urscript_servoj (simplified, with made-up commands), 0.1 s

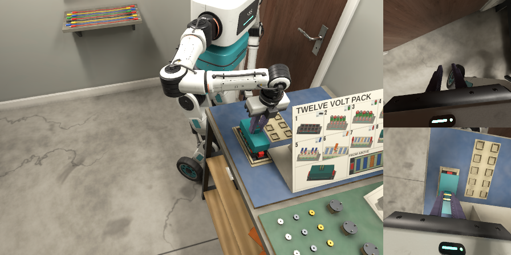R joints 95 76 -86 104 101 -101 -108, 386 -391 969, -11 10 -99, 68 74 0, 21. L joints -1 37 -75 57 -159 22 -87, 109 331 369, 0 0 -100, 57 -82 0, 30. Torso joints 348. Base. Camera 524 -1048 1672, -36 57 -74, 84 54 0
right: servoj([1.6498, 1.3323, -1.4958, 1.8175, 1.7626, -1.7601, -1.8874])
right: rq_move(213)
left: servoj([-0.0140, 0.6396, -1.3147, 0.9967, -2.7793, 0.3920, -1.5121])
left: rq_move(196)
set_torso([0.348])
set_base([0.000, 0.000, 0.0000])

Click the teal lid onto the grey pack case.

right: servoj([1.6393, 1.3355, -1.4995, 1.8214, 1.7566, -1.7462, -1.8891])
right: rq_move(255)
set_base([0.000, 0.000, -0.0001])
